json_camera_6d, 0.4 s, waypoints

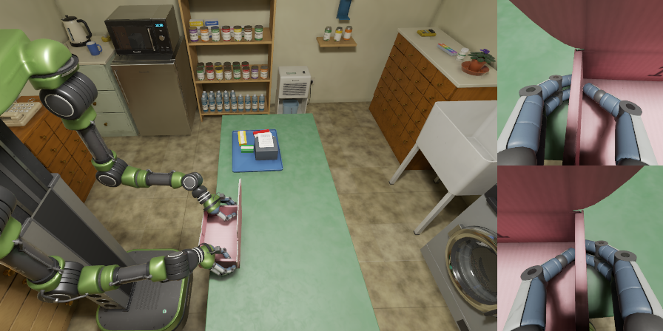R -69 390 998, 76 47 45, 2 67 -74, 6, tips 0 -13 143, 12 11 145, -12 9 145. L -66 208 1153, 78 38 51, -2 81 -58, 10, tips 0 13 141, 12 -14 144, -12 -14 146. Base. Camera 1870, -1 -67 -74
{"right": {"position": [-0.069, 0.390, 0.998], "rotation": [0.654, -0.568, -0.499, 0.018, 0.672, -0.740], "gripper": 0.006, "thumb": [0.000, -0.013, 0.143], "index": [0.012, 0.011, 0.145], "middle": [-0.012, 0.009, 0.145]}, "left": {"position": [-0.066, 0.208, 1.153], "rotation": [0.632, -0.444, -0.636, -0.016, 0.812, -0.583], "gripper": 0.010, "thumb": [0.000, 0.013, 0.141], "index": [0.012, -0.014, 0.144], "middle": [-0.012, -0.014, 0.146]}, "base": [0.000, 0.000, 0.000]}

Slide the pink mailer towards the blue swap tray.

{"right": {"position": [-0.068, 0.397, 1.006], "rotation": [0.632, -0.580, -0.514, 0.009, 0.669, -0.743], "gripper": 0.000, "thumb": [0.000, -0.009, 0.142], "index": [0.012, 0.006, 0.144], "middle": [-0.012, 0.006, 0.144]}, "left": {"position": [-0.065, 0.209, 1.153], "rotation": [0.631, -0.460, -0.624, -0.016, 0.797, -0.604], "gripper": 0.012, "thumb": [0.000, 0.016, 0.146], "index": [0.012, -0.018, 0.146], "middle": [-0.012, -0.011, 0.147]}, "base": [0.000, 0.000, 0.000]}
